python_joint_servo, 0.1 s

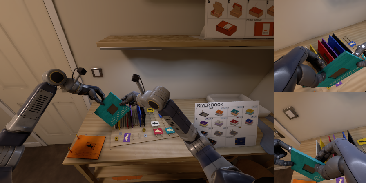R joints 19 56 -47 109 38 -85 96, 519 30 319, 12 81 -57, 94 -28 -20, 1, tips 15 38 123, 23 54 125, 6 54 125, -10 40 59, -21 39 53. L joints 40 76 -52 79 85 -88 33, 550 137 307, -31 -52 -80, -95 24 21, 3, tips 15 -38 124, 24 -55 125, 7 -56 125, -10 -43 56, -22 -42 51. Torso joints 606. Base. Camera 122 -9 665, 82 -9 -57, -11 -99 0
right.servo_j([0.333, 0.980, -0.822, 1.901, 0.660, -1.476, 1.672])
right.gripper.move(0.001)
right.move_thumb(0.015, 0.038, 0.123)
right.move_index(0.023, 0.054, 0.125)
right.move_middle(0.006, 0.054, 0.125)
right.move_ring(-0.010, 0.040, 0.059)
right.move_little(-0.021, 0.039, 0.053)
left.servo_j([0.701, 1.319, -0.899, 1.377, 1.490, -1.536, 0.582])
left.gripper.move(0.003)
left.move_thumb(0.015, -0.038, 0.124)
left.move_index(0.024, -0.055, 0.125)
left.move_middle(0.007, -0.056, 0.125)
left.move_ring(-0.010, -0.043, 0.056)
left.move_little(-0.022, -0.042, 0.051)
torso.move(0.606)
base.move(0.000, 0.000, 0.000)

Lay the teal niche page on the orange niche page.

right.servo_j([0.333, 0.980, -0.822, 1.901, 0.661, -1.476, 1.671])
right.gripper.move(0.000)
right.move_thumb(0.018, 0.060, 0.114)
right.move_index(0.021, 0.041, 0.120)
right.move_middle(0.005, 0.043, 0.119)
right.move_ring(-0.010, 0.041, 0.058)
right.move_little(-0.021, 0.040, 0.052)
left.gripper.move(0.007)
left.move_thumb(0.015, -0.035, 0.124)
left.move_index(0.024, -0.058, 0.125)
left.move_middle(0.007, -0.059, 0.125)
